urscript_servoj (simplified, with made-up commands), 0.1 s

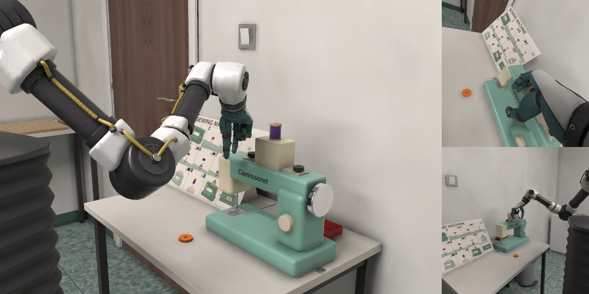R joints 21 36 106 48 -87 -5, 507 -354 279, -2 4 -100, 95 32 0, 45, tips 15 17 124, 24 77 125, 6 77 125, -10 40 66, -21 39 60. Torso joints 400. Base. Camera -429 -879 559, 84 49 -24, 51 -86 1
servoj([0.3721, 0.6366, 1.8520, 0.8334, -1.5158, -0.0874])
rq_move(135)
set_thumb([0.015, 0.017, 0.124])
set_index([0.024, 0.077, 0.125])
set_middle([0.006, 0.077, 0.125])
set_ring([-0.010, 0.040, 0.066])
set_little([-0.021, 0.039, 0.060])
set_torso([0.400])
set_base([0.000, 0.000, 0.0000])

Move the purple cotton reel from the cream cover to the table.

servoj([0.5028, 0.6706, 1.7696, 0.8528, -1.5780, -0.0981])
rq_move(133)
set_thumb([0.015, 0.016, 0.124])
set_ring([-0.010, 0.041, 0.066])
set_little([-0.021, 0.039, 0.059])
set_base([0.000, 0.000, -0.0003])
